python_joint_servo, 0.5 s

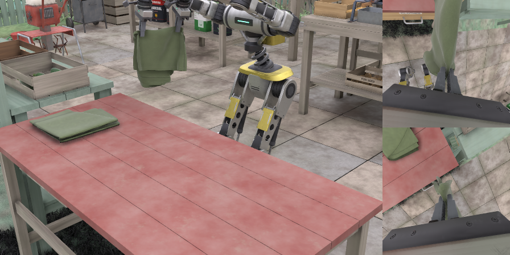R joints 118 28 -105 62 102 -102 49, 555 -239 1124, 8 -16 -98, -31 -94 13, 7. L joints 120 -9 -92 69 123 -76 60, 378 -189 1124, 2 -33 -94, -32 -90 31, 7. Torso joints 388. Base. Camera 1848 1577 1609, -60 -69 -40, -74 67 -3
right.servo_j([2.067, 0.486, -1.826, 1.086, 1.775, -1.778, 0.854])
right.gripper.move(0.007)
left.servo_j([2.098, -0.153, -1.601, 1.207, 2.148, -1.320, 1.044])
left.gripper.move(0.007)
torso.move(0.388)
base.move(0.000, 0.000, 0.000)

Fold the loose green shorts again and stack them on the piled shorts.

right.servo_j([2.063, 0.463, -1.850, 1.006, 1.681, -1.752, 0.681])
right.gripper.move(0.005)
left.servo_j([2.044, -0.209, -1.579, 1.108, 2.104, -1.188, 1.092])
left.gripper.move(0.006)
